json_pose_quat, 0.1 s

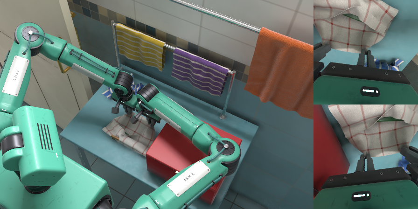R 567 -23 58, 7 0 -100, 0 100 0, 7. L 565 96 56, 7 0 -100, -1 100 0, 7. Base. Camera -87 -480 1328, 48 31 -82, 53 -85 -1
{"right": {"position": [0.567, -0.023, 0.058], "rotation": [0.034, -0.001, 0.999, 0.002], "gripper": 0.007}, "left": {"position": [0.565, 0.096, 0.056], "rotation": [0.033, -0.004, 0.999, 0.001], "gripper": 0.007}, "base": [0.000, 0.000, 0.000]}

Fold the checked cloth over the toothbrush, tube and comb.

{"right": {"position": [0.554, -0.023, 0.070], "rotation": [0.056, -0.001, 0.998, 0.003]}, "left": {"position": [0.553, 0.096, 0.070], "rotation": [0.054, -0.004, 0.999, 0.002], "gripper": 0.006}}
